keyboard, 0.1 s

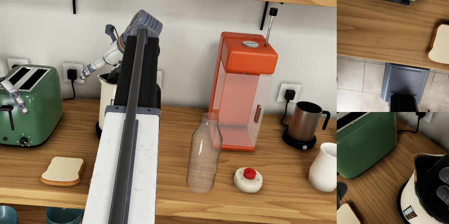R -170 386 909, -54 70 47, 66 1 75, 106, tips 0 -62 145, 12 61 146, -12 60 147. L -420 443 739, 0 100 0, 100 0 8, 126, tips 0 75 145, 12 -74 147, -12 -74 147. Camera 651, 4 49 87, 100 -8 0

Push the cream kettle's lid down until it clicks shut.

R> a1 f6 k1 l1
